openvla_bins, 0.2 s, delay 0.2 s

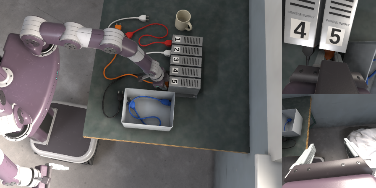R -310 350 1324, 68 29 68, -2 92 -38, 94. L 122 -50 1736, 33 33 88, -9 94 -32, 29. Base. Camera 1675, 0 -32 -95

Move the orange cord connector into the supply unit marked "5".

128 128 128 128 128 128 255 126 128 128 128 128 128 0 128 128 128
